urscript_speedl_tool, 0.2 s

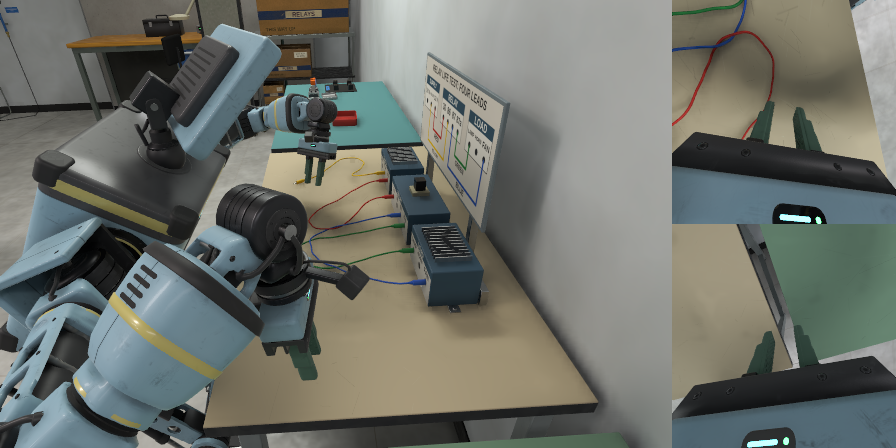R -46 413 344, 17 99 -1, -7 0 -100, 28. L -86 527 1109, -17 94 -29, -86 1 51, 28. Base. Camera 1467, -2 53 85, 100 3 0

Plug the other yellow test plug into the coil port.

speedl(in_tool([0.000, 0.000, 0.000, 0.00, 0.00, 0.00]), a=5) # right
rq_move(190) # right
speedl(in_tool([-0.169, 0.229, -0.057, -0.28, -0.02, 0.78]), a=5) # left
rq_move(190) # left
set_base([0.000, 0.000, 0.00])
